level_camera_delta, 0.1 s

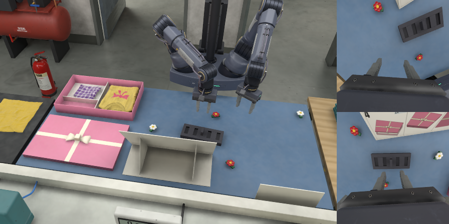R 174 1012 1089, 0 100 0, -98 0 20, 39. L 380 1010 1101, -6 100 -3, -74 -2 68, 63. Base. Camera 1213, 0 69 73, 100 0 0

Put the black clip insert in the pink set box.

R501515501499501500500 L497515465497504502501 B500500500
